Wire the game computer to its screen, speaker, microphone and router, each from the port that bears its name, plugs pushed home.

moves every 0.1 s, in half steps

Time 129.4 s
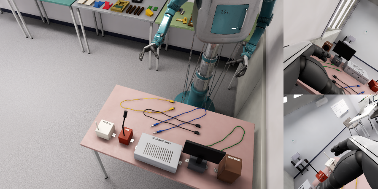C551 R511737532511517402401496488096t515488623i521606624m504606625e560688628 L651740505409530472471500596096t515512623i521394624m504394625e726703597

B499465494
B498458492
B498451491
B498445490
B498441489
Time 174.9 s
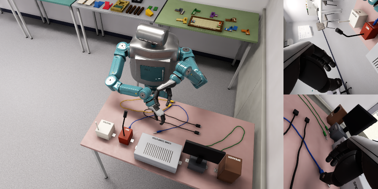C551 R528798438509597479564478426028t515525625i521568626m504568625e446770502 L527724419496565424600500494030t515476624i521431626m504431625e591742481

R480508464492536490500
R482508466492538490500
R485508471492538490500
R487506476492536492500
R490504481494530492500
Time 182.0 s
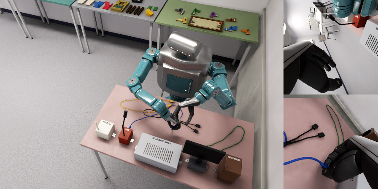C551 R550794424498600495596500472008t515537624i521559625m505560625e487760487 L552724389479565427596500473030t515476624i521431626m504431625e627742436

B514550477
B512544480
B510536483
B507527487
B504518492
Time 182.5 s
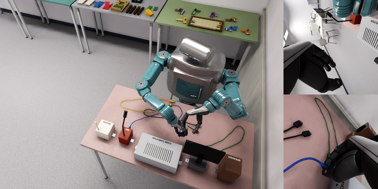C551 R559794412498600495594500465008t515537624i521559625m505560625e501760480 L558724378474565428594500466030t515476624i521431626m504431625e637742419

B502509496
hold
hold
hold
hold
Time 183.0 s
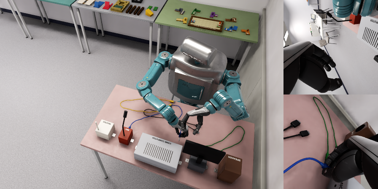C551 R560794412498600495594500465008t515537624i521559625m505560625e502760480 L559724377473565429594500465030t515476624i521431626m504431625e638742418

R499516496500502500500
R498532491500504500500
R498542485498506500500
R497540481498508500500
R496530483498508500500
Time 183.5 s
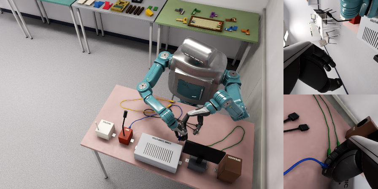C551 R560802409498600494592500461008t515537624i521559625m505560625e504764480 L559724377473565429594500465030t515476624i521431626m504431625e638742417

R496518484498506500500
R495508486
R495502488
R496500491
R496500491
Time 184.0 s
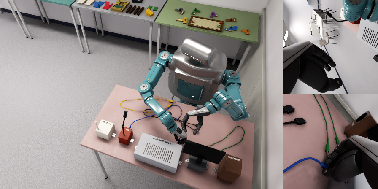C551 R558805405498600494591500459008t515537624i521559625m505560625e505765479 L559724377473565429594500465030t515476624i521431626m504431625e638742417

R495500486
R494498484
R494500484
R494500484
R495500488
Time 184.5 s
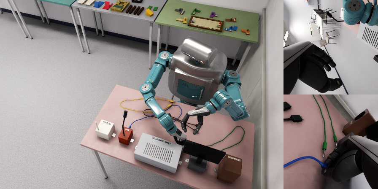C551 R557804402498600494591499459008t516536624i521559625m505560625e508764477 L559723377473565429594500465030t515476624i521431626m504431625e638742417

hold
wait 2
Rt500506498i500496499m500498499
R500500498t500501500i500500501m500499500
R502502500498496501500t500499500i500501500m500501500
R501506502495490503500t500499500i500502500m500502500
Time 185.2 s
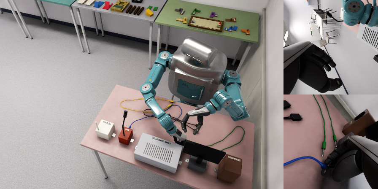C551 R557804401497600492592500461011t516534624i521560626m505560625e509764477 L559724377473565429594500465030t515476624i521431626m504431625e638742417

R501508504493486504500i500501499
R501506504493488502500m500501500
R501504504496492501500
hold
hold
Rt499500500i500499500m499498500
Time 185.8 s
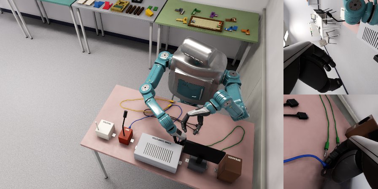C551 R557805402496599488595500468013t516534624i521561625m505562625e508765477 L559724377473565429594500465030t515476624i521431626m504431625e638742417

Ri500497500m499495500
hold
Ri500498500m500495500
Rt501515495i500493497m501497498
Rt503529488i499485493m501493495
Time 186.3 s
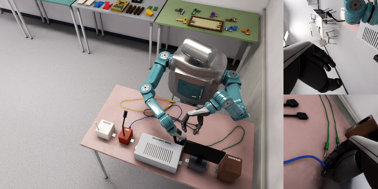C551 R557805402496599488595500468009t516534624i521558625m504558625e508765477 L559724377473565429594500465030t515476624i521431626m504431625e638742417

R500500498501500502500t505539480i499478489m501489493
R500498494506496516500t504536482m500488494
R498496491511492523500
R492496490502492507500t504534482
R486496488490492481500
